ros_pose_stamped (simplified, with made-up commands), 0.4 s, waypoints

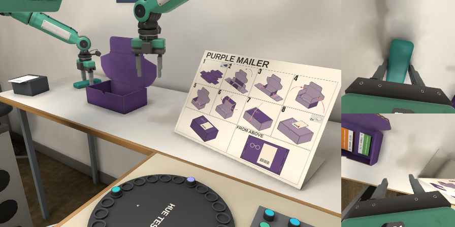R 375 -223 180, 1 0 -100, 42 -91 0, 61. L 575 323 19, 0 0 -100, -21 -98 0, 60. Base. Camera -361 -737 398, 80 46 -38, 50 -86 1
right_pose: {position: {x: 0.3749, y: -0.2233, z: 0.1804}, orientation: {x: -0.977, y: -0.212, z: -0.004, w: 0.001}}
right_gripper: {position: 0.0609}
left_pose: {position: {x: 0.5747, y: 0.3227, z: 0.0191}, orientation: {x: -0.994, y: 0.105, z: 0.002, w: 0.001}}
left_gripper: {position: 0.0599}
base: {forward: 0.0000, left: 0.0000, turn_left: 0.000}

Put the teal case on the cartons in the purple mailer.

right_pose: {position: {x: 0.3747, y: -0.2234, z: 0.1805}, orientation: {x: -0.977, y: -0.212, z: -0.004, w: 0.001}}
left_pose: {position: {x: 0.5746, y: 0.3230, z: 0.0192}, orientation: {x: -0.994, y: 0.105, z: 0.001, w: 0.002}}
left_gripper: {position: 0.0539}
base: {forward: 0.0002, left: 0.0001, turn_left: 0.000}
